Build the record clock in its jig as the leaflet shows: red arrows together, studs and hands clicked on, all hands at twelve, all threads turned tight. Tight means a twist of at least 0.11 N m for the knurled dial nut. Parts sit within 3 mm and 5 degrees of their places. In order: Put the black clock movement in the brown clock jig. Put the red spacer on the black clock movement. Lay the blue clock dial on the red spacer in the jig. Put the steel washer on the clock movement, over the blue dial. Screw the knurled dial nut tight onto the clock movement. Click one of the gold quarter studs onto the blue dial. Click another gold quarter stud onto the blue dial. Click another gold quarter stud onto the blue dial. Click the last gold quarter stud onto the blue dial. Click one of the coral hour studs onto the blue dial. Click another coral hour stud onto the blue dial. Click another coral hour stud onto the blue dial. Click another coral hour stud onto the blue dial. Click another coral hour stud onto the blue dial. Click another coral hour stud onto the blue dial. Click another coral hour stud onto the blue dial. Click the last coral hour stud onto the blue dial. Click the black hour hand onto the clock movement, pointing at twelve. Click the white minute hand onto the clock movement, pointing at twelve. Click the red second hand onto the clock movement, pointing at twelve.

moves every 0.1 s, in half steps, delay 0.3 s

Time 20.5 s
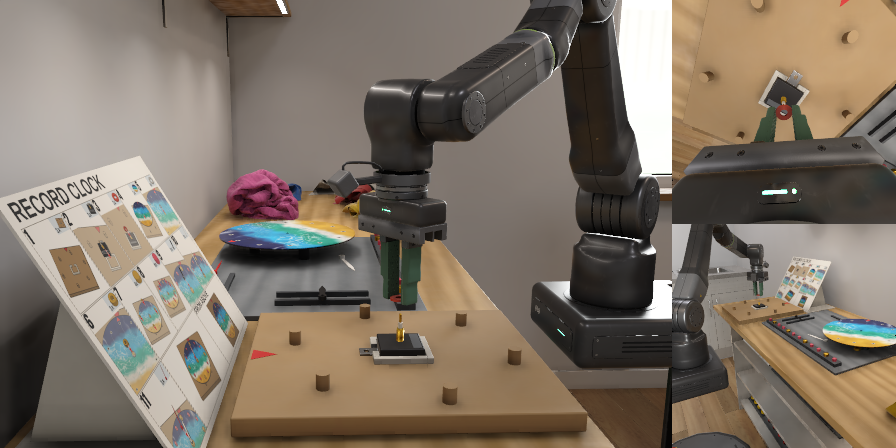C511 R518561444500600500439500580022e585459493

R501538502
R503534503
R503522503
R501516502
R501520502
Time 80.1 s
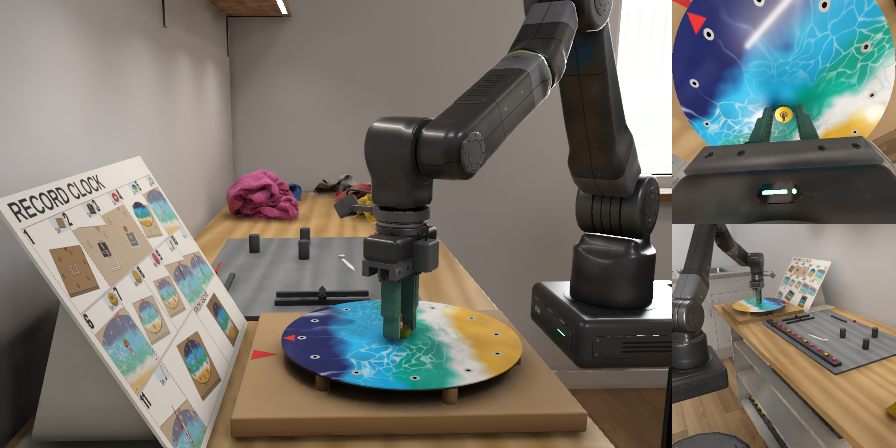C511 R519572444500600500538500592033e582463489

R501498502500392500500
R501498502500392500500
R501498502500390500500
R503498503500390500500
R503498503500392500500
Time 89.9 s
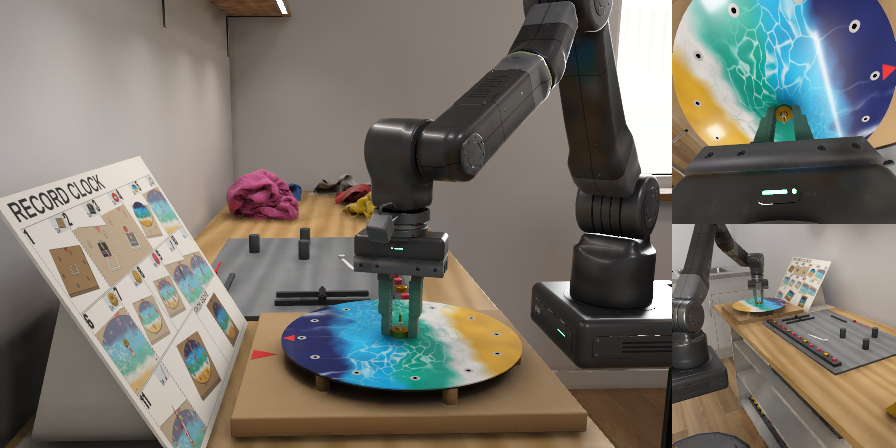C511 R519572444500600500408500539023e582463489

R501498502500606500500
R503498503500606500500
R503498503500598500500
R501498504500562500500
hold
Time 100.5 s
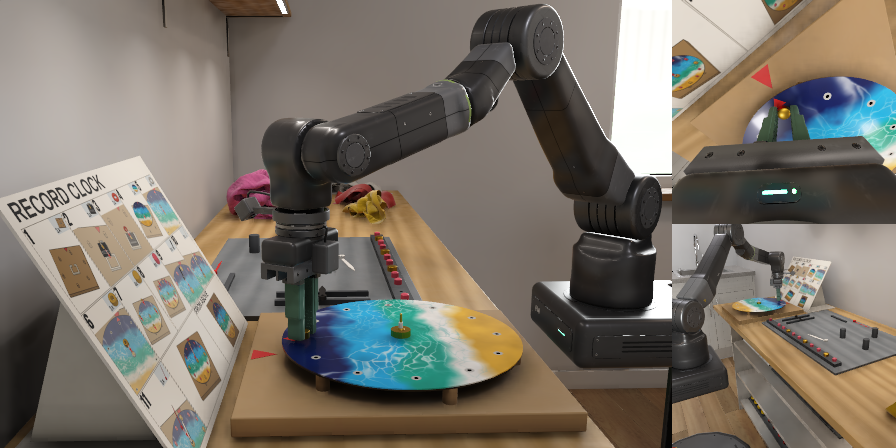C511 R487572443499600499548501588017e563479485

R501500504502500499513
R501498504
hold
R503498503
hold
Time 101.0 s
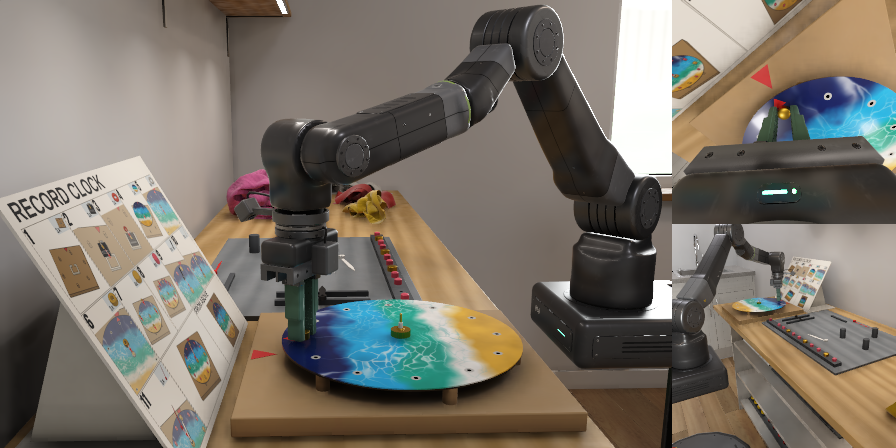C511 R487572443500600500548500588017e563480485

hold
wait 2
R503480503
R506464513
R517470543
R529486577
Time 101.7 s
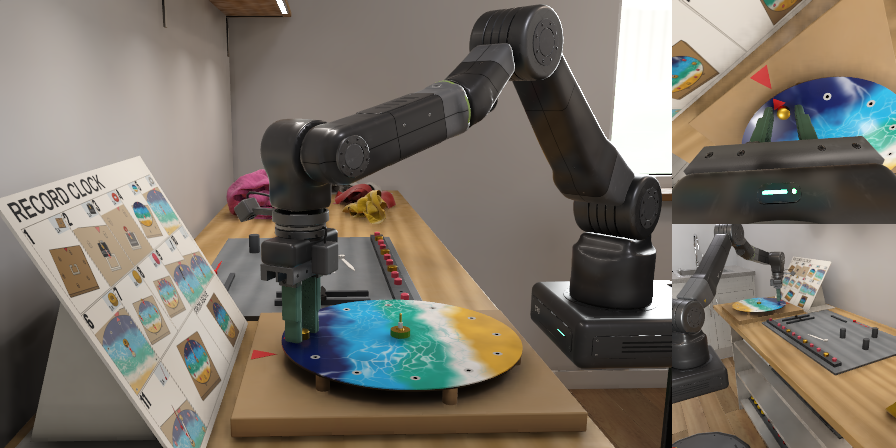C511 R487572443500600500548500588030e563480485

R537494596
R542496605
R541498608
R540498609
R541498608
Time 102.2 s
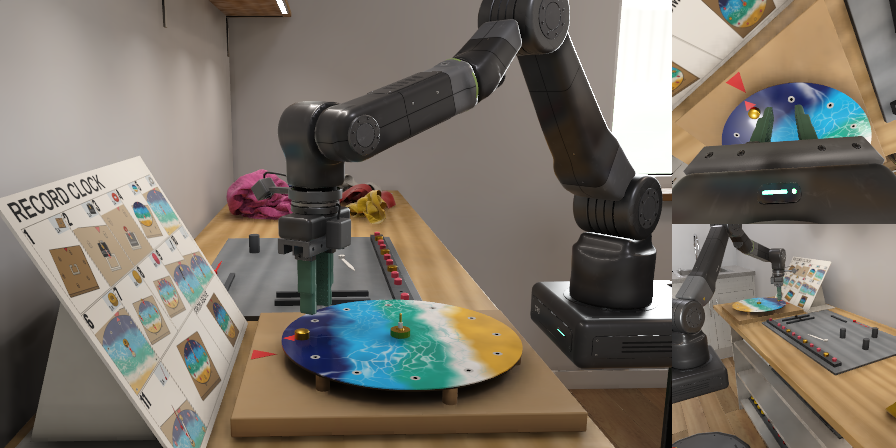C511 R494567461500600500548500588030e570465498

R543498610
R543498610
R541498608
R541498608
R541500608
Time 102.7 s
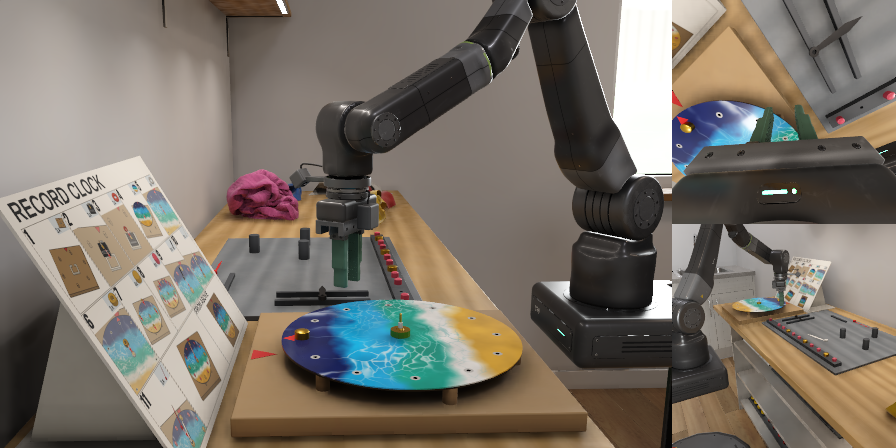C511 R504567488500600500548501588030e577456511

R541500608
R541498608
R541498608
R540500607
R537502596
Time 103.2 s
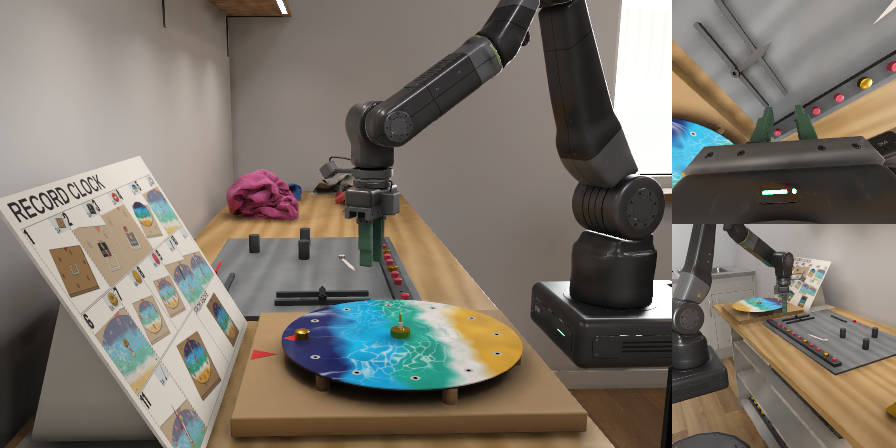C511 R515568518500600499548501588030e585448525

R533506582
R519518549
R507528518
R500520503
R500506500
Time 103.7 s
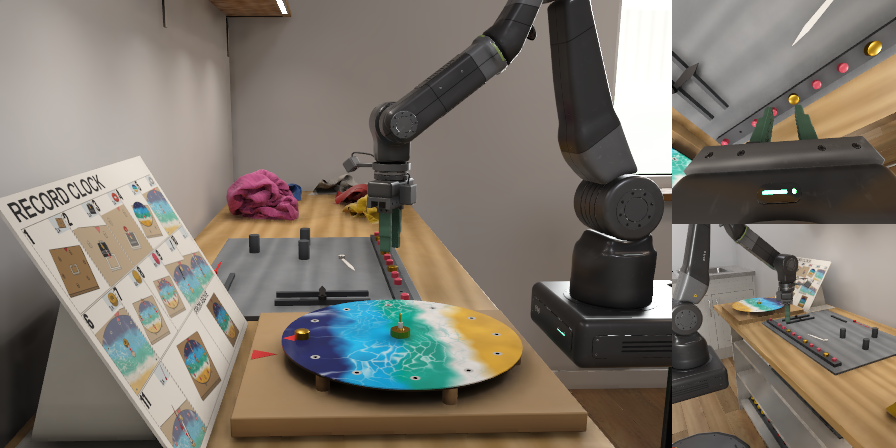C511 R525568545500600499548501588030e591445536

hold
hold
R502500499
R502502499
R502514499
R503528497
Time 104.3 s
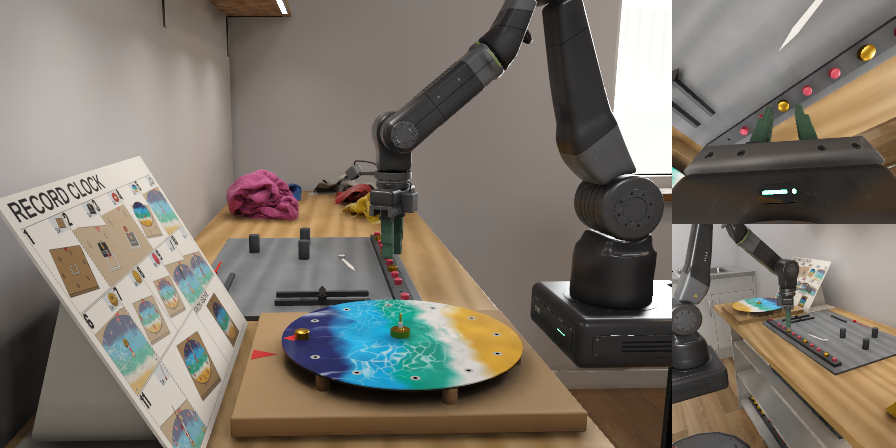C511 R525572547500600500548500588030e588446536

R502530499
R503522500
R503512500
hold
hold
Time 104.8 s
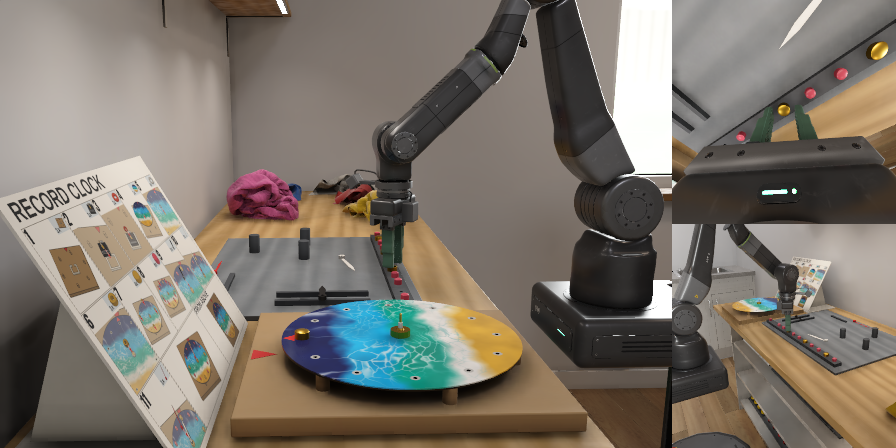C511 R525578547500600500548500588030e583448536

R501498502500500500481
hold
hold
hold
hold
hold
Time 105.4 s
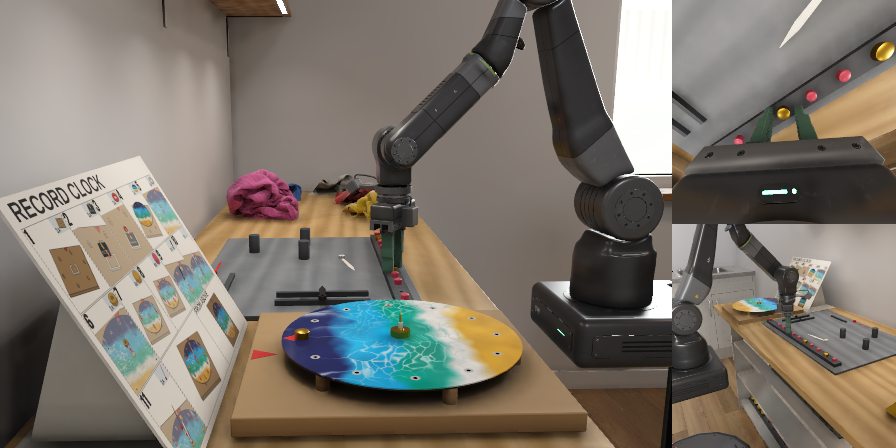C511 R526579547500600500548500588030e583448536

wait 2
R502498499500500500490
R502496499
R502478499
R502456496
R499432480
R496418457
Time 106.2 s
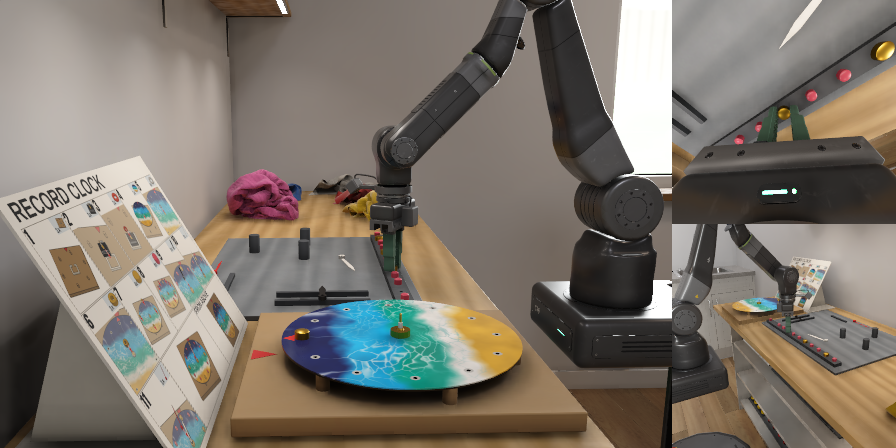C511 R526578547500600500548500588017e584448536

R492434424
R490460395
R485482380
R487496376
R487500376
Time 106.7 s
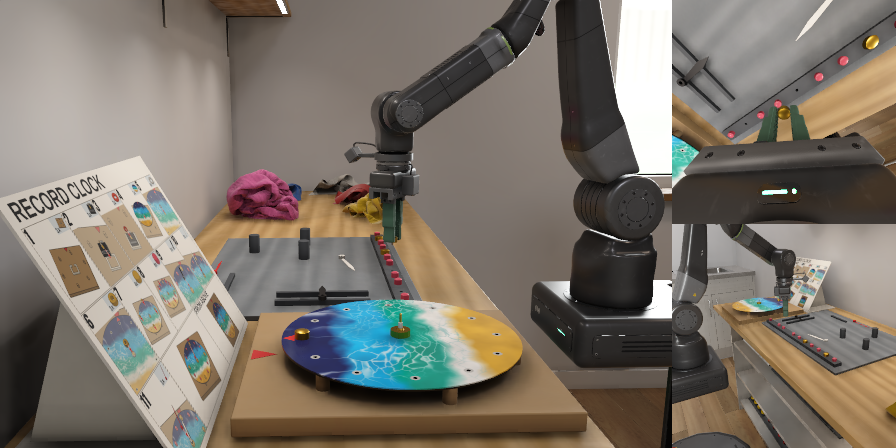C511 R525562537500600500548500588017e595444534

R487500376
R486502378
R486502378
R486502385
R489506401
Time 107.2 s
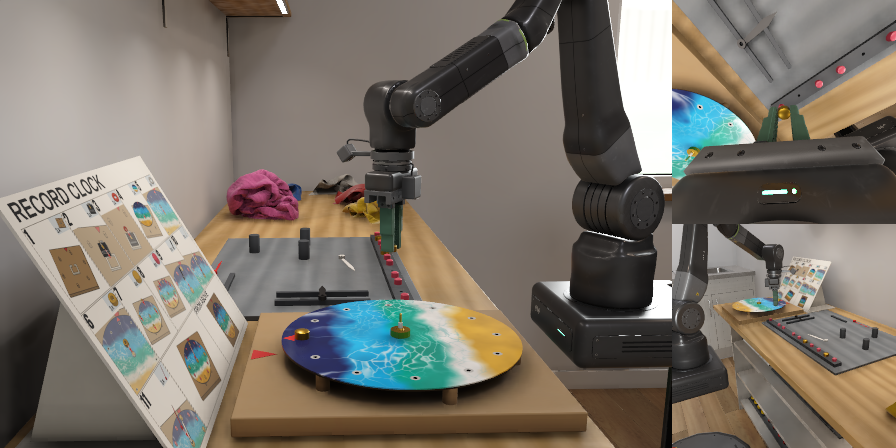C511 R521560504500600501548499588017e593446522

R495520440
R500532477
R500522497
R501506502
hold
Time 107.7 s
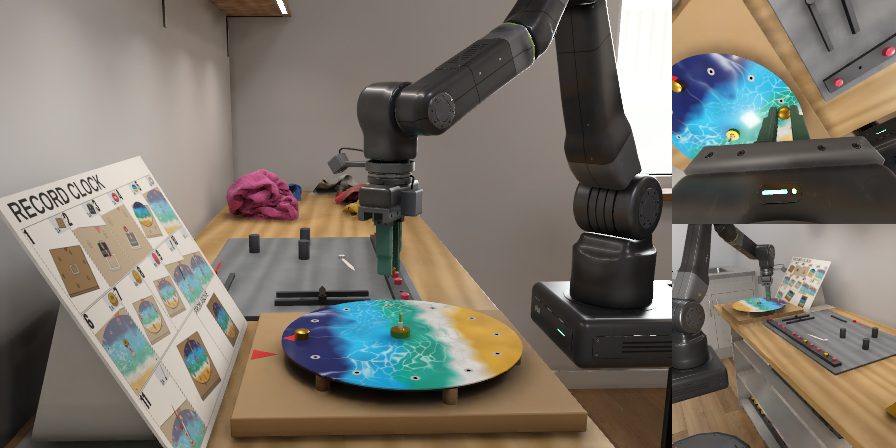C511 R518562476500600501548499588017e587451508

hold
R501510502
R501520502
R501524502
R503522503
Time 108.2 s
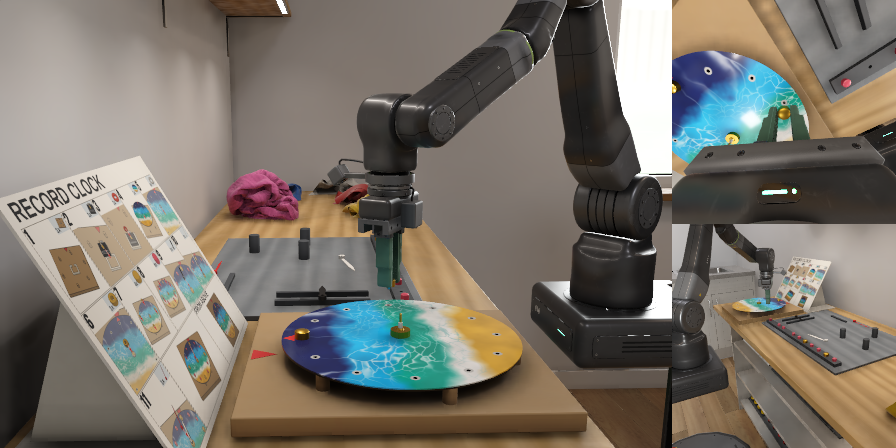C511 R517565475500600500548500588017e586452507

R503516503
R503510503
R501504502
hold
hold
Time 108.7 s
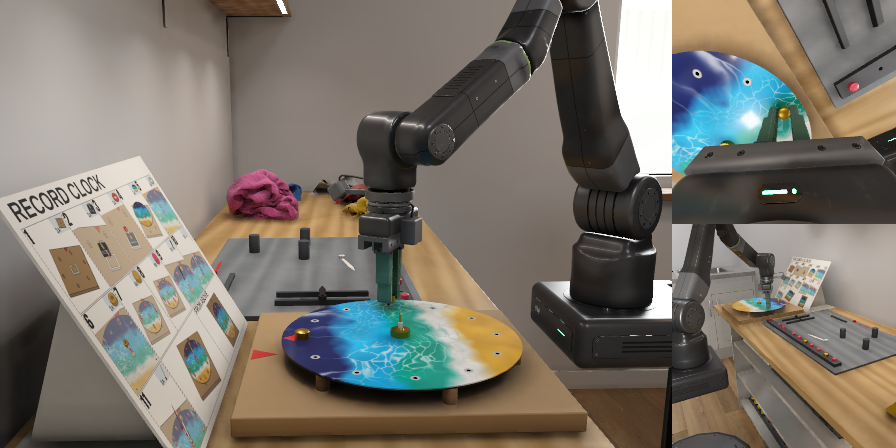C511 R518571475500600500548500588017e583454505

hold
R504504502
R504512502
R504514502
R504518502
R504520502
R503516500
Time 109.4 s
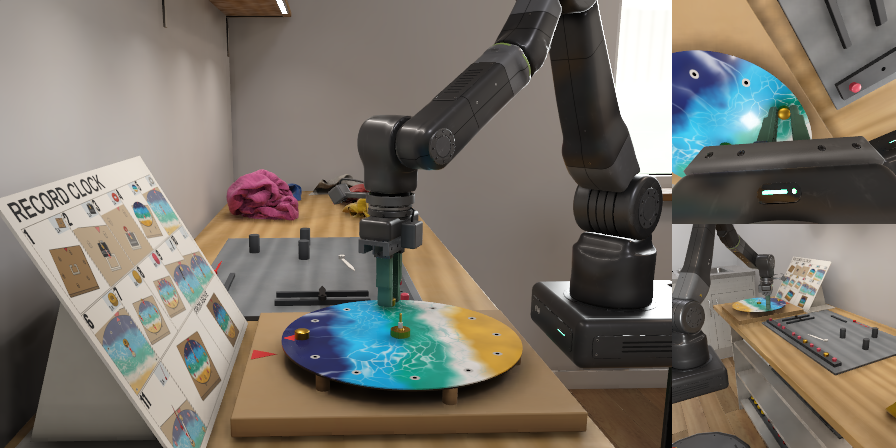C511 R518572475500600500548500588017e583455505

R503506500
R504498502499500498512
hold
R501496502
hold
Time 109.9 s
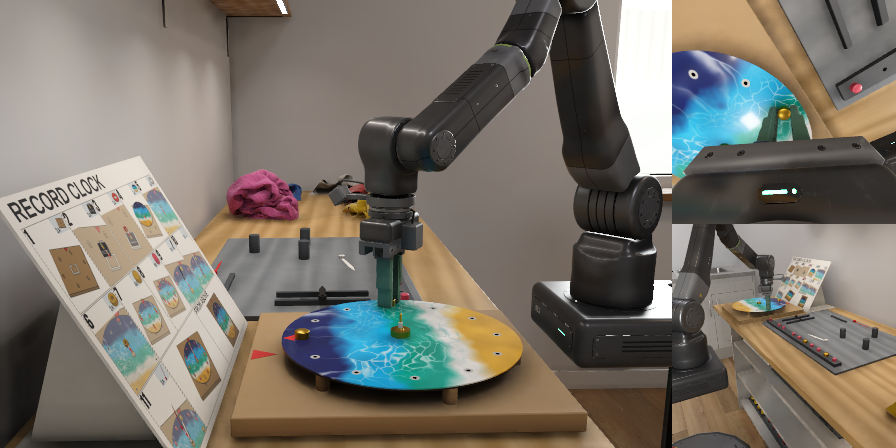C511 R518573475499600500548500588017e583455505

hold
hold
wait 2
R503480503
R503462513
R505470550
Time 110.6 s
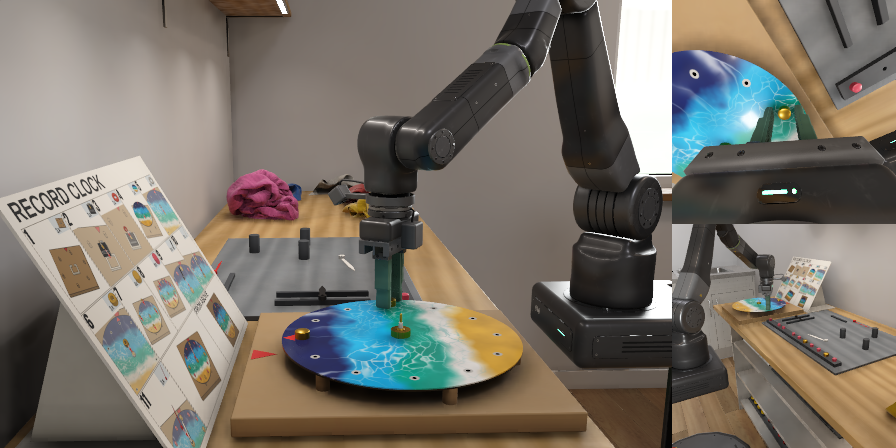C511 R518572475500600499548500588029e583455505

R508490589
R509498613
R510498623
R511498625
R510500623
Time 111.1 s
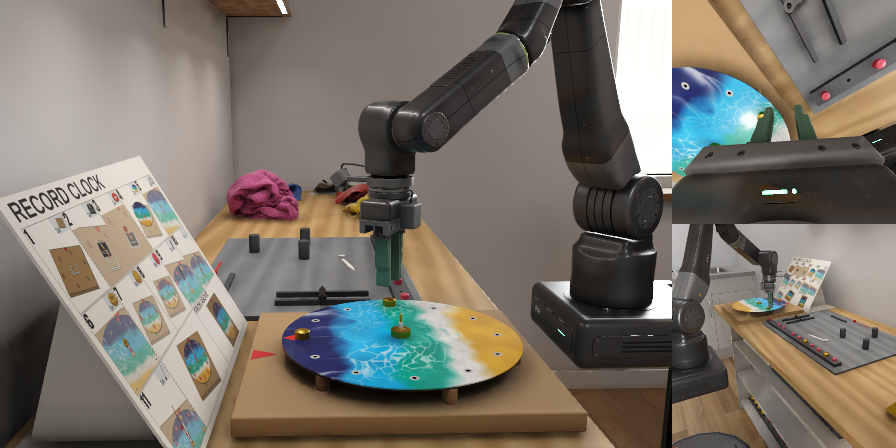C511 R519567489500600499548501588029e586451512

R510500623503500500500
R508498625
R508498625
R508500625
R510500623
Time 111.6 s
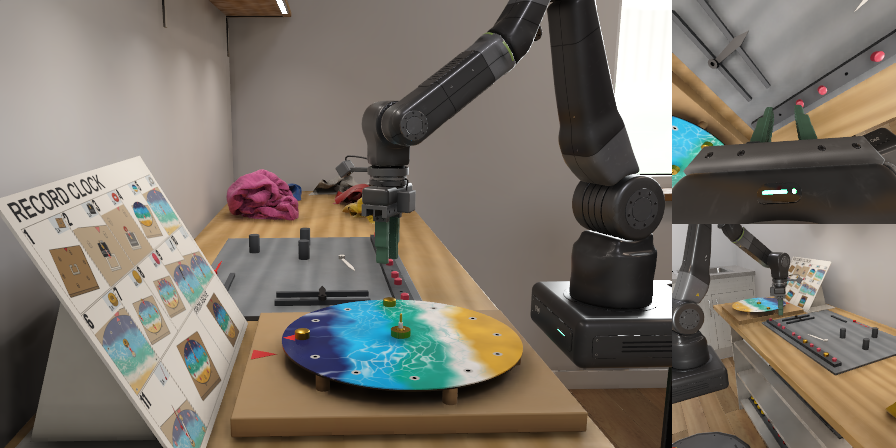C511 R521567526500600499548501588029e589446529

R510500623
R510500623
R510500623
R509500616
R507504600
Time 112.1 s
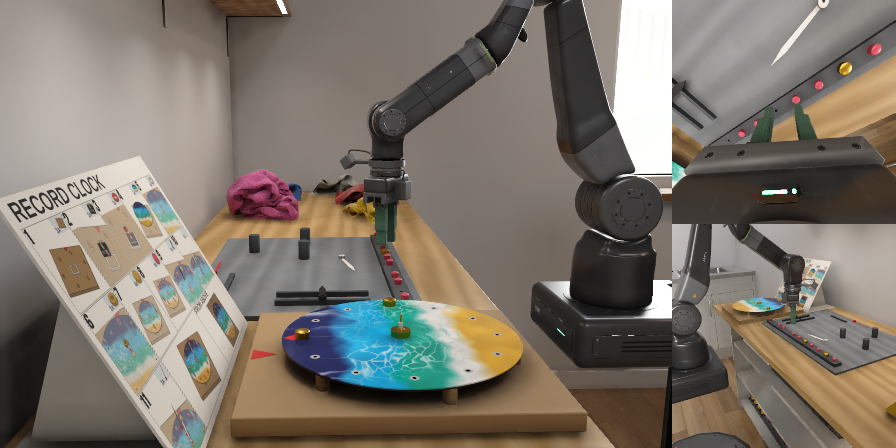C511 R523567560500600499548501588029e589446542

R504518559
R501532520
R498522501
hold
hold
